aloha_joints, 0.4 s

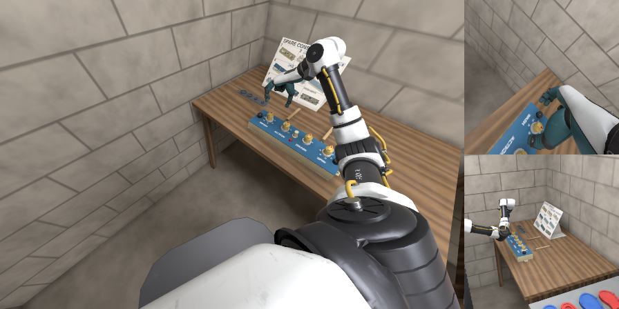R joints 35 56 96 75 -92 -22, 497 -446 231, 0 0 -100, 84 55 0, 69, tips 15 4 124, 23 89 125, 7 89 125, -10 40 66, -21 39 59. Torso joints 347. Base. Head -25 52. Camera 77 -37 618, 53 -26 -81, -42 -91 1
[0.612, 0.971, 1.675, 1.307, -1.613, -0.381, 0.72, 0.015, 0.004, 0.124, 0.023, 0.089, 0.125, 0.007, 0.089, 0.125, -0.010, 0.040, 0.066, -0.021, 0.039, 0.059, 0.347, 0.000, 0.000, 0.000, -0.438, 0.909]

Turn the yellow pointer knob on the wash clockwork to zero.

done
